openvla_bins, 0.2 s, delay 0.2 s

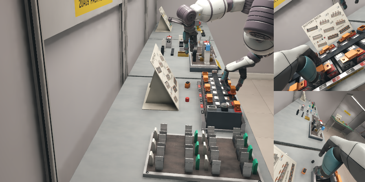R 313 -246 1884, 0 94 35, 55 -29 78, 25, tips 21 26 153, 22 89 154, 8 54 93. L 474 -19 1560, 0 92 39, 99 6 -14, 20, tips 22 -38 153, 33 -78 155, 9 -79 154. Base. Camera 660, 0 -94 -35

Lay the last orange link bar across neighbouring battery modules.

128 128 128 128 128 128 53 128 128 128 128 128 128 128 128 128 128 132 129 128 128 128 11 128 128 128 128 128 128 128 128 128 128 128 128
